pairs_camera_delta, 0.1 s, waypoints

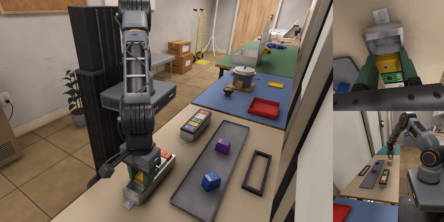R -69 182 548, -2 87 49, -84 -27 46, 39. Base. Camera 481, 2 -87 -49

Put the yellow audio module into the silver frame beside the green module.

position x=+0 y=+2 z=+1 rotation rx=+0.0 ry=-0.4 rz=-0.3 grip=+9 | base forward=+0 left=+0 turn_left=+0.0
